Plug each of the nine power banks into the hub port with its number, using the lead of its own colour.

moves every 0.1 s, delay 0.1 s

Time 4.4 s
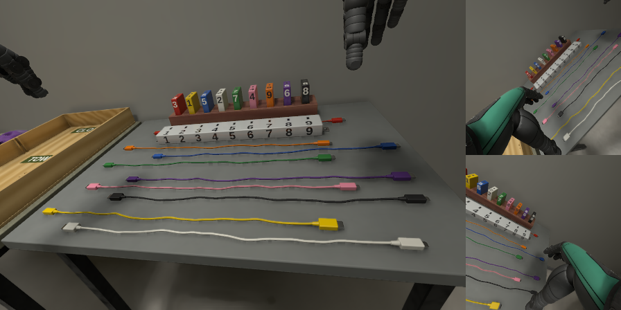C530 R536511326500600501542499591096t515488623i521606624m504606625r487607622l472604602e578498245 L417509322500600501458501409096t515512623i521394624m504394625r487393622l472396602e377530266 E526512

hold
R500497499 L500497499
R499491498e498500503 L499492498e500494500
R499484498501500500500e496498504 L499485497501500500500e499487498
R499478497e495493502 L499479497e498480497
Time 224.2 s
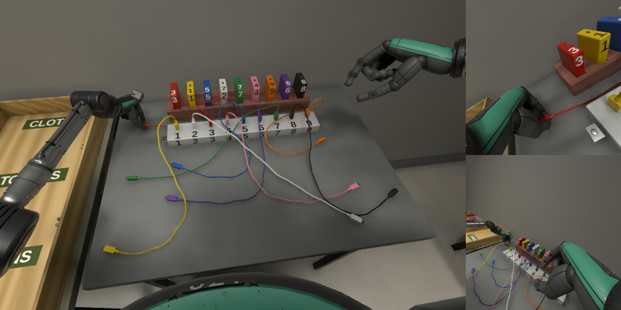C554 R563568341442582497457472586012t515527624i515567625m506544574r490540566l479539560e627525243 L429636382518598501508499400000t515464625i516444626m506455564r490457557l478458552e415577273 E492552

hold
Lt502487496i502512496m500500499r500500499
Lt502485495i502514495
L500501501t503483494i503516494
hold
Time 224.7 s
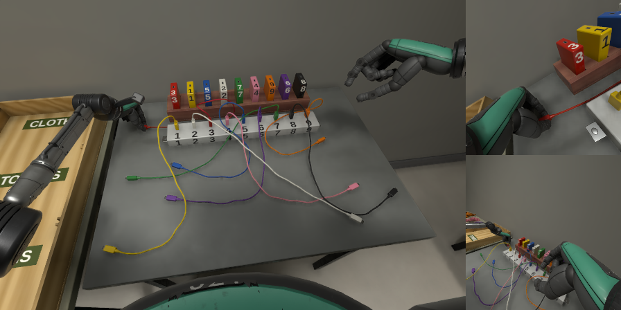C554 R563568341442582497457472586012t515527624i515567625m506544574r490540566l479539560e627525243 L429637383518598501508500400000t515464625i516444626m506455563r490457556l478458551e416577274 E492552

hold
Lt502483494
hold
L500500500
hold
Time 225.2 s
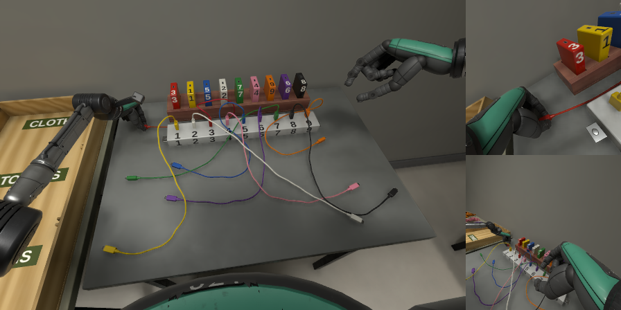C554 R563568341442582497457472586012t515527624i515567625m506544574r490540566l479539560e627525243 L429637383518598501508500400000t515463625i517444626m506455563r490457556l478458551e416577274 E492552

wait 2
Lt502487496i502512496
Lt500496499i500504499
Lt500501500i500499500
Lt500501500
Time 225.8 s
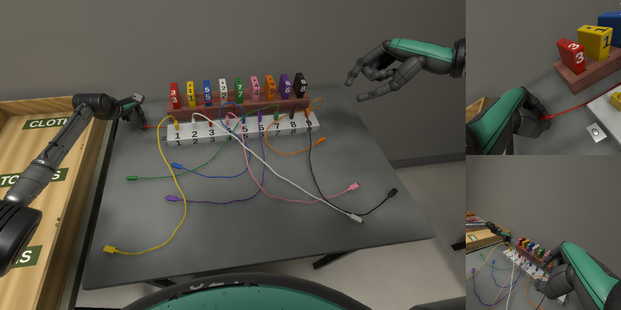C554 R563568341442582497457472586012t515527624i515567625m506544574r490540566l479539560e627525243 L429637383518598501508500400000t515464625i517443626m506455563r490457556l478458551e416577274 E492552

Lt500502500i500498500
Lt500502500i499498500
Lt500505500i499494500m500500502r500501501l500501501
Lt500511499i498487499r500500503
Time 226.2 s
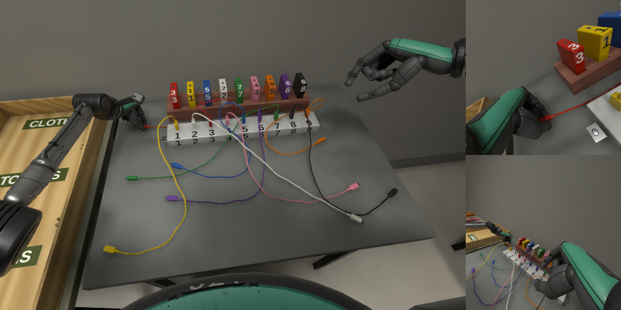C554 R563568341442582497457472586012t515527624i515567625m506544574r490540566l479539560e627525243 L429637383518598501508500400003t515466625i517442626m506455563r490457556l478458551e416577274 E492552

Lt500515499i498483499m500501507r500501504l500501503
Lt500510499i498485498m500503506r500503505l501502506
Lt500503500i499490499m500501507r500502506
Li500498500m500500505l500500503
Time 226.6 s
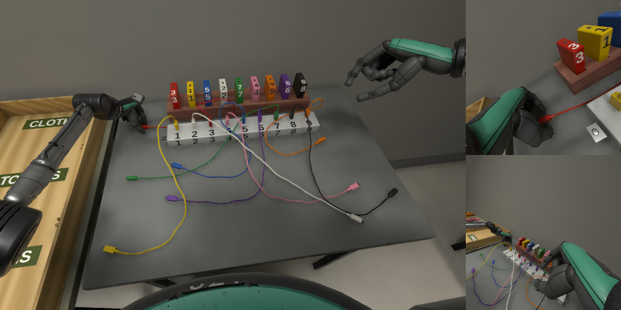C554 R563568341442582497457472586012t515527624i515567625m506544574r490540566l479539560e627525243 L429637383518598501508500400024t515480624i514424624m506457570r490460561l478460556e416577274 E492552

Lt500498500i501504501r500499503l500500502
Li501506501r500500502
Lt500493499i501504500
Lt501486497i501510498m500500497r500500498l501500498
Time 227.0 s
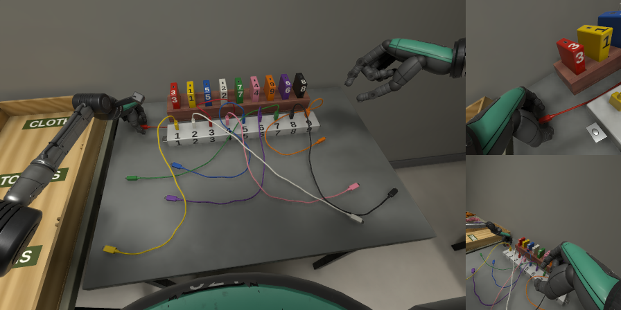C554 R563568341442582497457472586012t515527624i515567625m506544574r490540566l479539560e627525243 L429637383518598501508500400022t515478624i515426625m506457574r490459565l478461559e416577274 E492552

Lt502480495i502517496r500500497
Lm500500497r500500497l501499497
Lt499512503i499493502m500500502r500500502l500500502
Lt498519504i498487503r500500502l500500502
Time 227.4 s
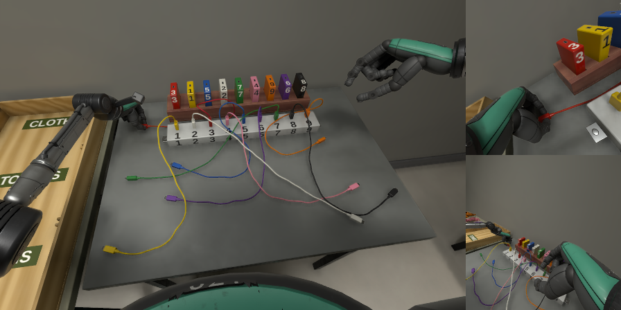C554 R563568341442582497457472586012t515527624i515567625m506544574r490540566l479539560e627525243 L429637383518598501508500400000t517462621i517440622m507457570r490460563l479460556e416577274 E492552

Lt498518504i498488503r500500502
Lt499506501i499496501m500500502r500500501l500500501
Lr500500501
Lt501498499
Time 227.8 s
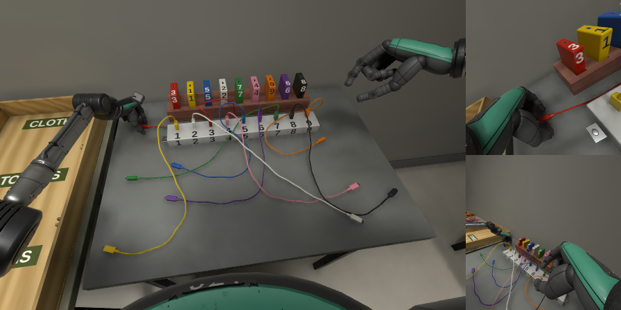C554 R563568341442582497457472586012t515527624i515567625m506544574r490540566l479539560e627525243 L429637383518598501508500400022t514479625i515428626m507457574r490460566l478461559e416577274 E492552

L500500500
L500496499
L500490498i500501500
L499482499
L500476500
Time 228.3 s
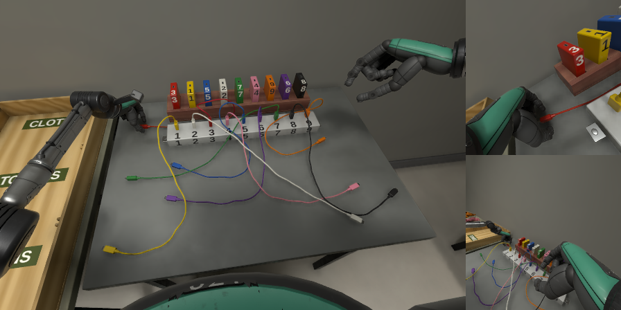C554 R563568341442582497457472586012t515527624i515567625m506544574r490540566l479539560e627525243 L429635382518598501508500400021t515478624i515428626m507457574r490460566l478461559e415577273 E492552

L500477500
L500482500
L501490500
hold
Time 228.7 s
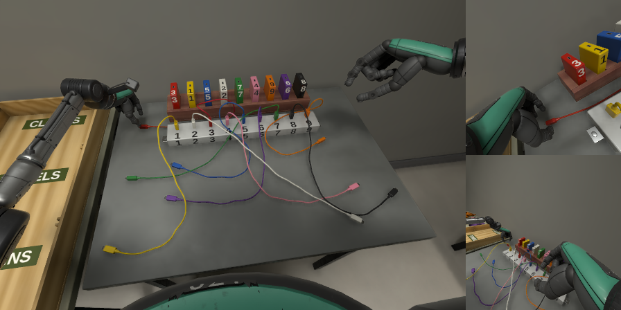C554 R563568341442582497457472586012t515527624i515567625m506544574r490540566l479539560e627525243 L429626382518598501508500400020t515478624i515428626m507457574r490460566l478461559e412576273 E492552

L500499500
hold
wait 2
L501500500500500504500t500496501i500507500
L502501501500501509500
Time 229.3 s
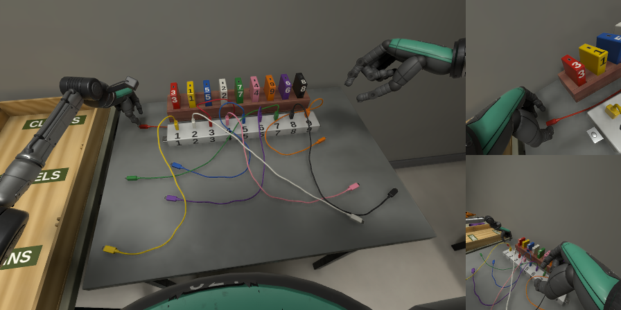C554 R563568341442582497457472586012t515527624i515567625m506544574r490540566l479539560e627525243 L429626382517598501508500400020t515478624i515429626m507457574r490460566l478461559e412576273 E492552

L504502501499501514500t500496500i500507499
L504503501498501516500t500494500i500504500
L505504500499501517500t500494499i501506499m500500499
L504504500499502518500t500498500i500501500m499500500
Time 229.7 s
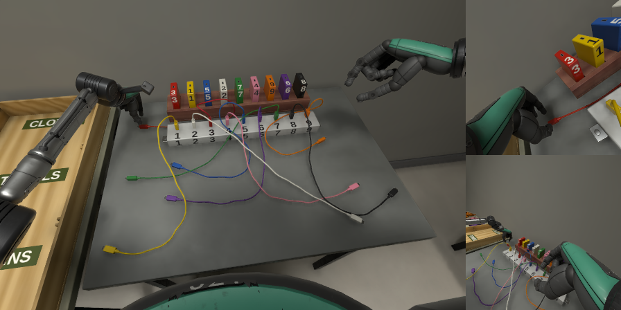C554 R563568341442582497457472586012t515527624i515567625m506544574r490540566l479539560e627525243 L430627383494600500506500400008t515470625i515437625m507457574r490460566l478461559e415576275 E492552

L504504500499502518500t500499500
L504503501499501518500
L504504501499501518500
L504505501498501518500
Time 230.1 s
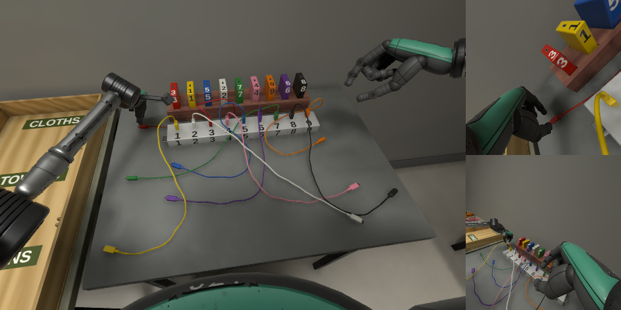C554 R563568341442582497457472586012t515527624i515567625m506544574r490540566l479539560e627525243 L430629383472596500504501400008t515470625i515438625m506457574r490460566l478461559e418576277 E492552

L503506500498501518500
L504508500499502517500
L503511500499501514500
L502512500499501511500
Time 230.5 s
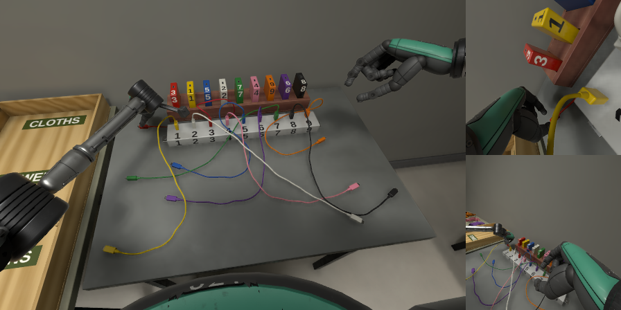C554 R563568341442582497457472586012t515527624i515567625m506544574r490540566l479539560e627525243 L431631383449586499502500400007t515470625i515438625m506457574r490460566l478461559e424575280 E492552

L501508500
L500503500500500502500
L500500500500500501500
hold
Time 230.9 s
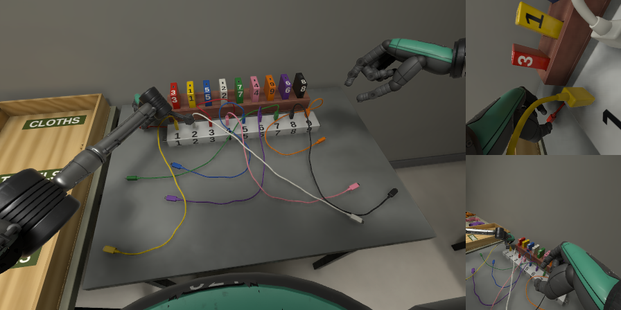C554 R563568341442582497457472586012t515527624i515567625m506544574r490540566l479539560e627525243 L431634383443582499502500400007t515470625i515438625m506457574r490460566l478461559e428575281 E492552

hold
hold
L499505500
L499510500500501500500
L500512500
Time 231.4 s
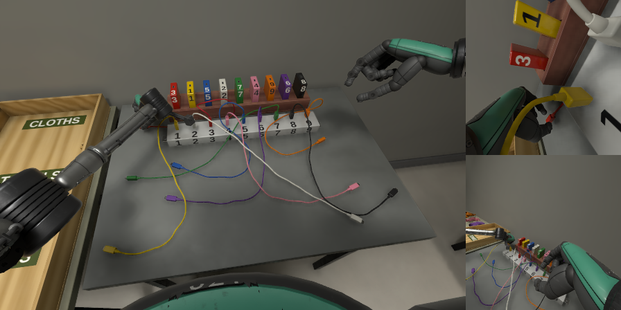C554 R563568341442582497457472586012t515527624i515567625m506544574r490540566l479539560e627525243 L431636383442582499501500400007t515470625i515438625m506457574r490460566l478461559e429575281 E492552

L500510500
L500506500
hold
hold
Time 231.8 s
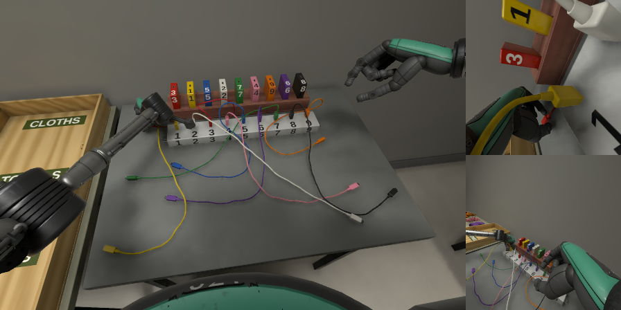C554 R563568341442582497457472586012t515527624i515567625m506544574r490540566l479539560e627525244 L431638384442582500501500400007t514470624i515438625m506457574r490460566l478461559e430575282 E492552

hold
Lt501494500i501504501
hold
Li501505500
Lt500495500i501508500
Lt500495500i501508499
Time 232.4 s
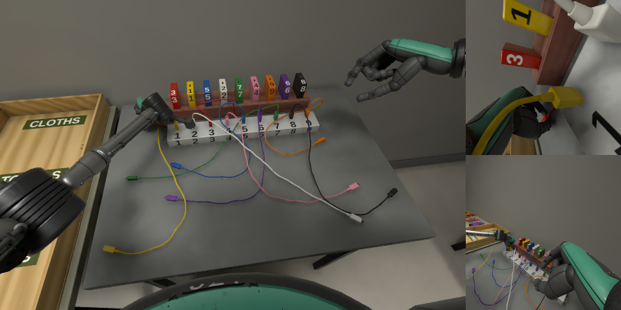C554 R563568341442582497457472586012t515527624i515567625m506544574r490540566l479539560e627525243 L431637384442582500501501400001t515465625i515440626m506457574r490460566l478461559e430575282 E492552

Lt500498499i501505498
Lt501494498i501508497m501500499r500500499
Lt503489496i502511496m501500497r500500497l501500497
Lt503486495i502511495
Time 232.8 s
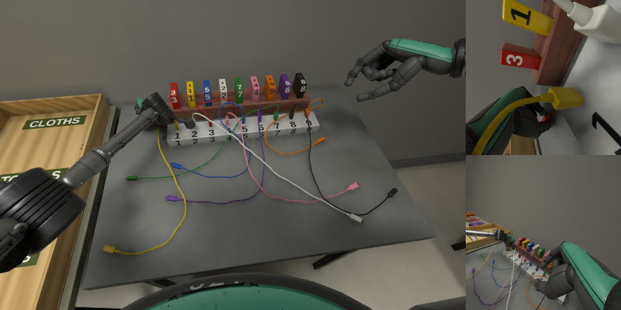C554 R563568341442582497457472586012t515527624i515567625m506544574r490540566l479539560e627525243 L431637384442582500501501400000t514465625i516444627m506457574r490460566l478461559e430575282 E492552

Lt503487496m500500497r500500497
L499501498t502488496m500500497r500500497l501500498
L499495498t501490497i502513495m500500497l501500498
L499489499m500500497r500500497l500500498
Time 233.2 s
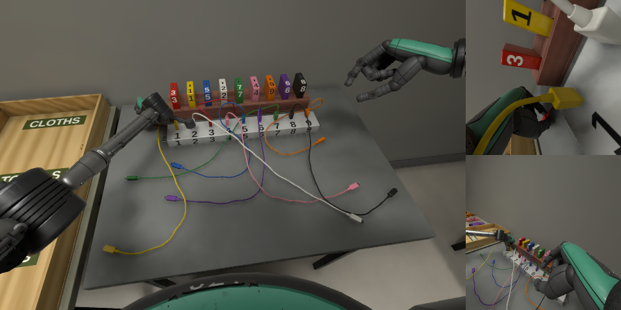C554 R563568341442582497457472586012t515527624i515567625m506544574r490540566l479539560e627525243 L431637384442582500501501400000t515462624i516442626m507457570r490460562l479461556e430575282 E492552

L500483500t501494498i502510497m500500497l500500498
L500486500t501496499i501507498m500500497r500499498l500499498
L500492500m500499498l500499499
Lr499498500l500499500
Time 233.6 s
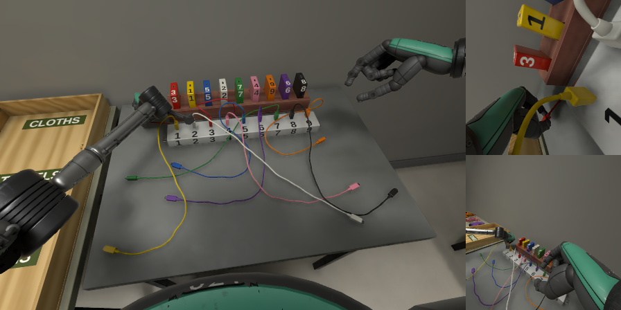C554 R563568341442582497457472586012t515527624i515567625m506544574r490540566l479539560e627525243 L431632383443582500501500400000t515464624i516443626m507456566r490459559l479460553e427575281 E492552

Lm500500501
hold
L501496497t501490497i502510497
L504490493t501488496i502513496m500500499r500500499l500500499
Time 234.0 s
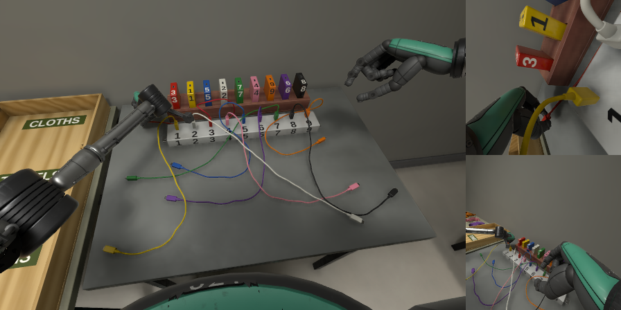C554 R563568341442582497457472586012t515527624i515567625m506544574r490540566l479539560e627525243 L431632383443582499501500400000t515464625i516443626m507456567r490458559l478459553e427575281 E492552

L507480486501499499500t501487496m500499498r500499498e484502492
L510469479501498499500i502513495m500500497l500499498e478503489
L508461474502495498500t502486495i503515494m500499498r500499498e477503487
L501457472505491496500t502484494i503517493m500500498
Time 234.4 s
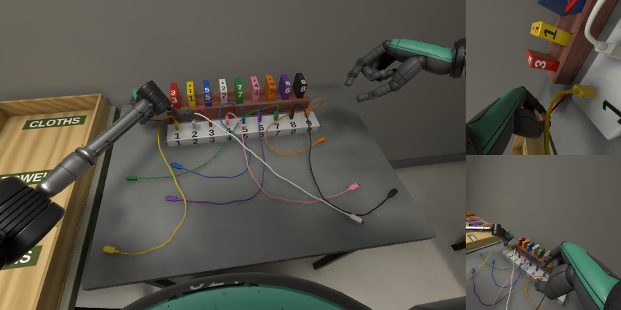C554 R563568341442582497457472586012t515527624i515567625m506544574r490540566l479539560e627525243 L434624378443582500502501400000t515463624i516443626m507455565r490457558l478459552e421576278 E492552

L494454474507487494500t502481493i503519492
L490455474508484493500t503479492i504522491m500500499
L489454474508483493500t503477490i505524489
L488454474508483493500t503474489i505526488
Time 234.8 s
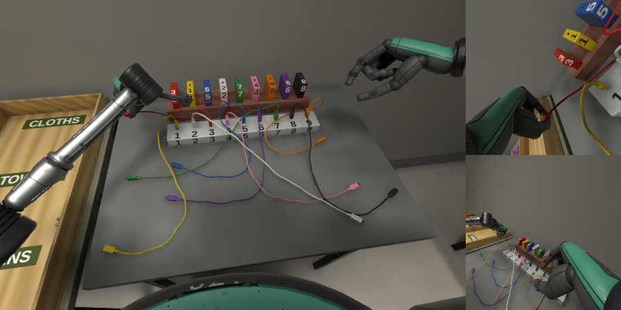C554 R563567341442582497457472586012t515527624i515567625m506544574r490540566l479539560e627525243 L432604366452588499521511403000t515463624i516444626m507455563r490457556l478458551e411577271 E492552

L488454475508484493500
L488455474508484493500
L489455474508484493500t504475489r500500499e492494498
L489454474508483493500
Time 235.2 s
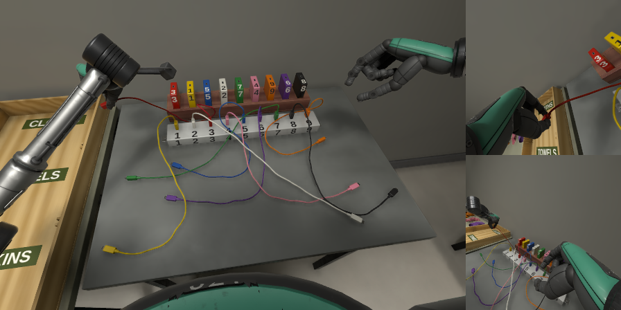C554 R563568341442582497457472586012t515527624i515567625m506544574r490540566l479539560e627525243 L427586355462592500544518412000t515462624i516444626m507455563r490457556l478458551e407576269 E492552

L492456478508485494500e518511502
L493466482507488495500e548531501
L493474483505490495500e562533502
L492475483504489496500e560521505
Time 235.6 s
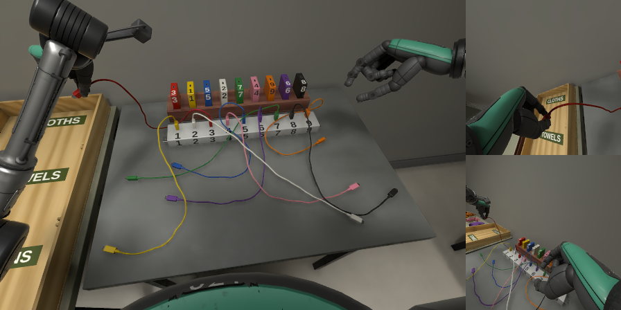C554 R563568341442582497457472586012t515527624i515567625m506544574r490540566l479539560e627525243 L424570347470595504561522424000t515462624i516444626m507455563r490457556l478458551e422585269 E492552

L491468480505487496500e561509510
L490464477506486495500e559498514
L492469480505488495500e545493513
L495478486504491497500e529492511
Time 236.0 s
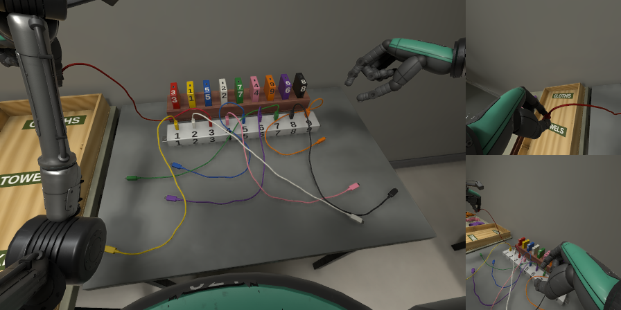C554 R563568341442582497457472586012t515527624i515567625m506544574r490540566l479539560e627525243 L420557339477597508575522438000t515462624i516444626m507455563r490457556l478458551e444585273 E492552

L497489493502495499500e514495506
Lt503478491i504523489
Lt502486495i502516494l500500499
Lt502489496i502513495
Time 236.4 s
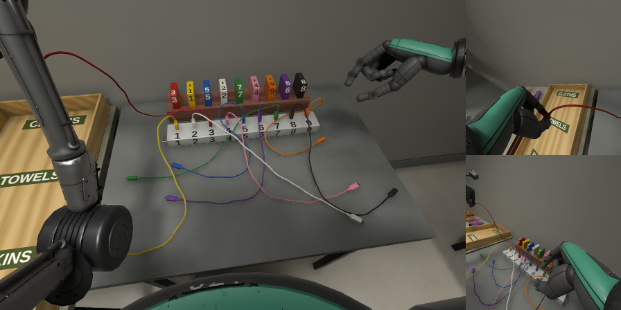C554 R563568341442582497457472586012t515527624i515567625m506544574r490540566l479539560e627525243 L419553336479597509579522443000t515462624i516444626m507455563r490457556l478458551e447584275 E492552

hold
Ll501500500
B500495500
B500487500
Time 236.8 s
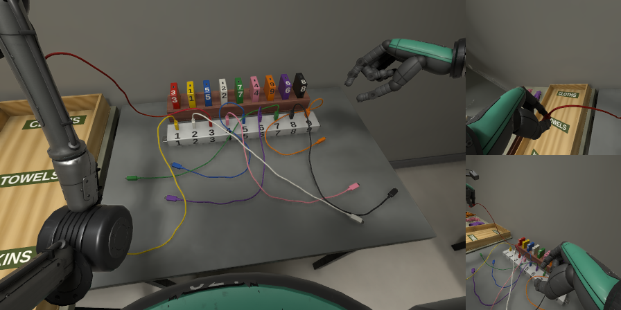C554 R563568341442582497457472586012t515527624i515567625m506544574r490540566l479539560e627525243 L419553336479597509579522443000t516463624i516444626m507455563r490457556l478458550e448584275 E492552

B500477500
B500468500
B500460500
B501455500
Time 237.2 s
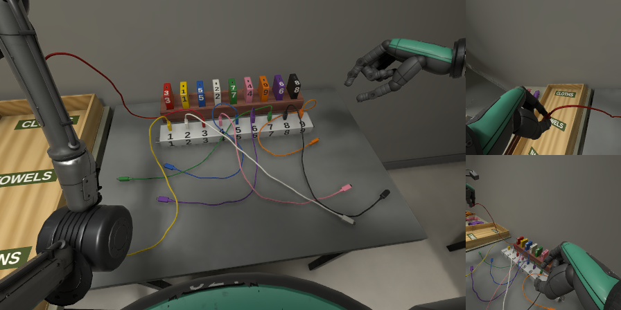C554 R563568341443582497457472586012t515527624i515567625m506544574r490540566l479539560e630525244 L419553336479597509579522443000t516463624i516443626m507455563r490457556l478458550e450584275 E492552

B501451500
B501448500
B500446501
B500447500
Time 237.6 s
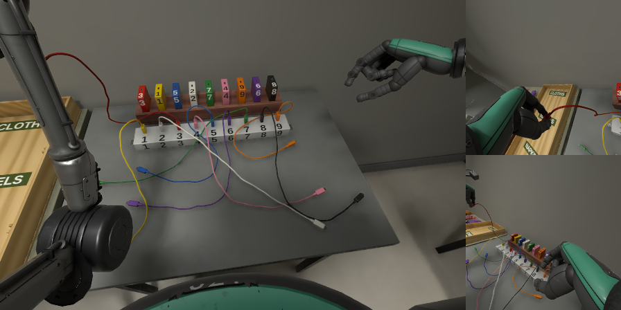C554 R563568341442582497457472586012t515527624i515567625m506544574r490540566l479539560e630525243 L419553336479597509579522443000t516463624i516443626m507455563r490457556l478458550e450584275 E492552

B500450500
B500455500
B500461500
B500468500
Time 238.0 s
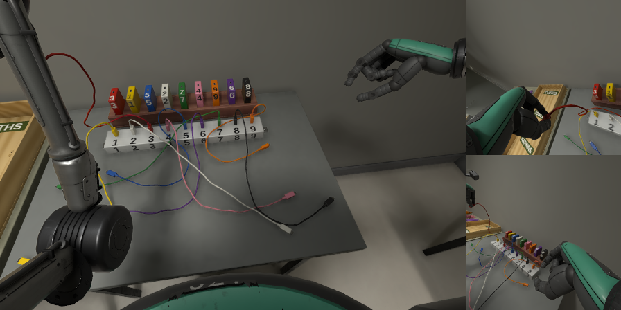C554 R563568341442581497457472586012t515527624i515567625m506544574r490540566l479539560e626525243 L419552336478597509579523443000t516463624i516443626m507455563r490457556l478458550e446584275 E492552

B501477500
B501487500
L497500500500500499500
hold
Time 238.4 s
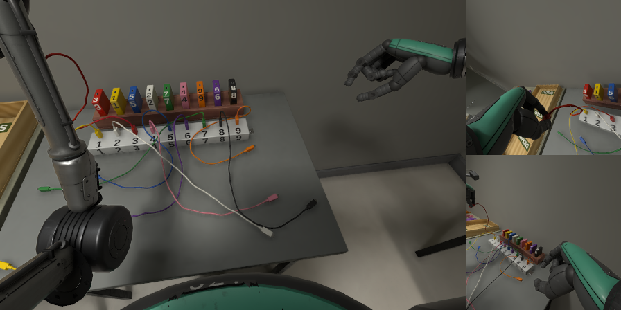C554 R563568341442581497457472586012t515527624i515567625m506544574r490540566l479539560e626525243 L419552336478597509579523443000t516463624i516443626m507455563r490457556l478458550e446584275 E492552

hold
hold
hold
hold
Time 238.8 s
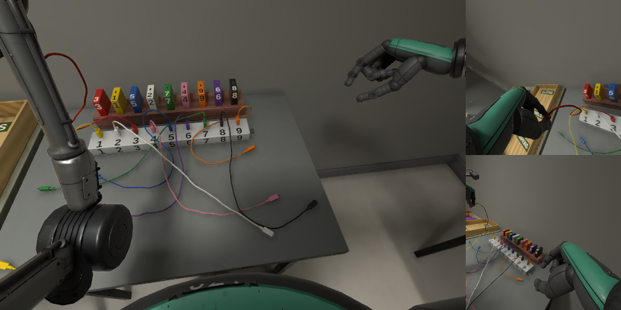C554 R563568341442582497457472586012t515527624i515567625m506544574r490540566l479539560e628525243 L419553336479597509579522443000t516463624i516443626m507455563r490457556l478458550e448584275 E492552

hold
hold
hold
hold
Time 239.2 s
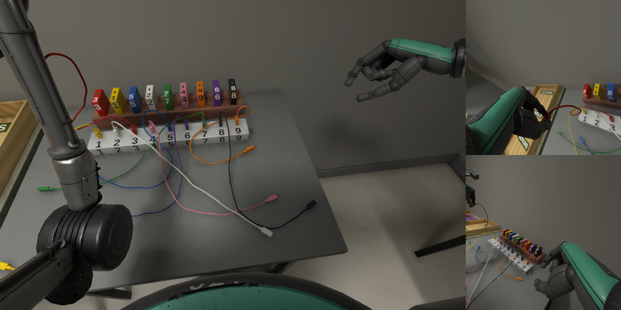C554 R563568341442582497457472586012t515527624i515567625m506544574r490540566l479539560e627525243 L419553336479597508579522443000t516463624i516443626m507455563r490457556l478458550e447584275 E492552

hold
R501503500 L501503500
R500509500e500506501 L500509500e506509501
R499516500e499512501 L500516501e510516503
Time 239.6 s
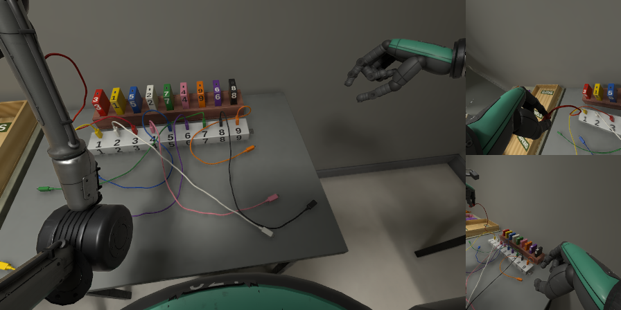C554 R563568341442582497457472586012t515527624i515567625m506544574r490540566l479539560e627525243 L419553336479597508579522443000t516463624i516443626m507455563r490457556l478458550e447584275 E492552

R499523500e499518502 L500523501e510523504
R500525502500500500500e499519502 L500525501e509525502
R501528501e499520502 L500528500499500500500e508527501
R501524500e499520501 L500525500e506525503
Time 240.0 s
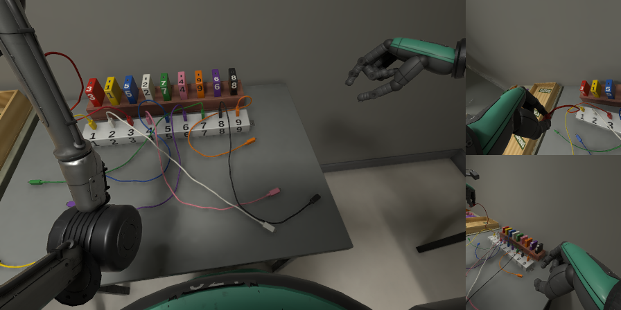C555 R563569339442582497457472586012t515527624i515567625m506544574r490540566l479539560e627523242 L419554334479597508579522443000t516463624i516443626m507455563r490457556l478458550e452585272 E492552

R500521499e499519500 L500521500e505523505
R499520499499500500500e499519501 L500520500e505523505
R500521500e499519501 L500521500e505523505
R500521501e499519501 L500521500e505523505
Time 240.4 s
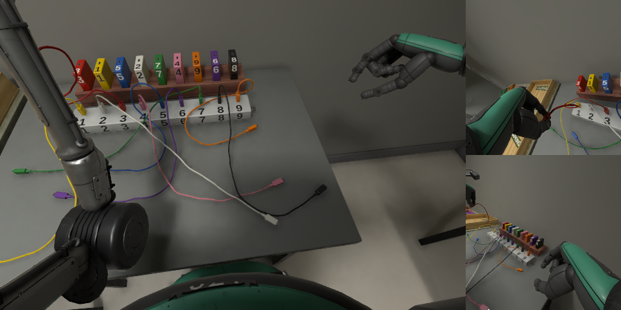C557 R564569335442582497457473586012t515527624i515567625m506544574r490540566l479539560e627521239 L420553331479598508579521442000t516463624i516443626m507455563r490457556l478458550e455585270 E492552

R500522500e499519500 L500522500e505524505
R500522499e498519500 L500522500e505524505
R500521500e498520499 L500521500e505524506
R500519500e498520499 L500519500t503487496e506522507
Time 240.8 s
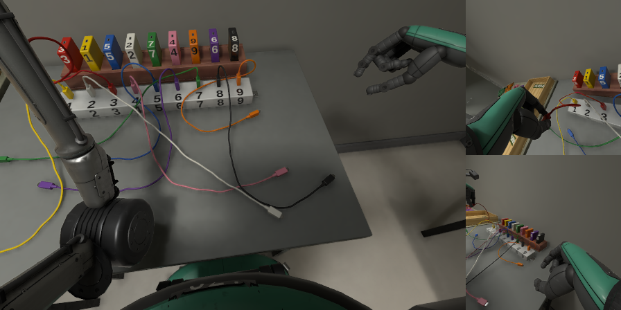C559 R564568331442582496457473586012t515527624i515567625m506544574r490540566l479539560e627518235 L420553327479598508579521442000t516463624i516443626m507455563r490457556l478458550e457584268 E492552

R500519499501500500500e498520499 L500519499e508522507
R500515499e498519497 L500515499e508520510
R500510499e498518497 L500509499501500500500e507515512
R499502499 L500503499e507507508
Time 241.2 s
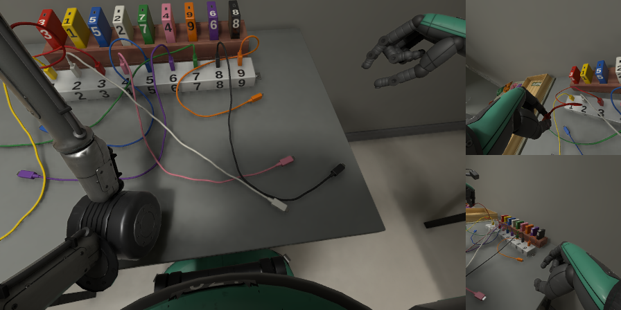C562 R565565327443582497457473586012t515527624i515567625m506544574r490540566l479539560e626516229 L421549322479598508579521442000t516463624i516444626m507455563r490457556l478458550e461582267 E492552

L500499499
hold
L500501499
hold
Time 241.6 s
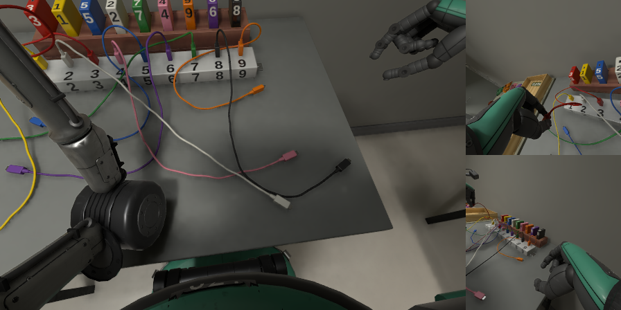C563 R565561325442582497457472586012t515527624i515567625m506544574r490540566l479539560e626515227 L421546321479597509579522442000t516463624i516444626m507455563r490457556l478458550e463580268 E492552

hold
E500498
E500484
E500464
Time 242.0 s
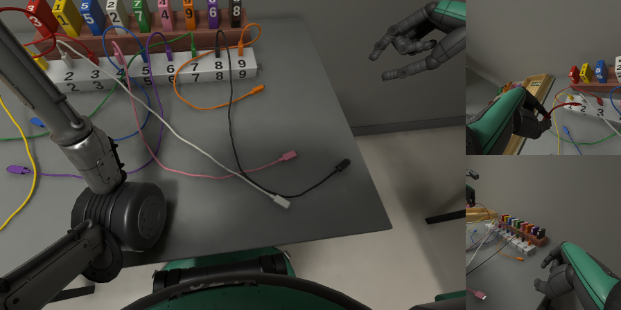C563 R565562325442582497457472586012t515527624i515567625m506544574r490540566l479539560e626515227 L421547321479597509579522442000t516463624i516444626m507455563r490457556l478458550e463581268 E492552

E500450
E500454
hold
hold
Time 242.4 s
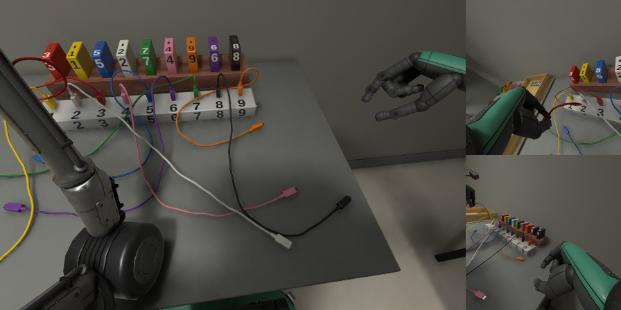C552 R565565322442582497457472586012t515527624i515567625m506544574r490540566l479539560e626518224 L421550317479597509579522442000t516463624i516444626m507455563r490457556l478458550e463584264 E492542

hold
hold
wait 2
L500500501
L497500508502498499500e492500503
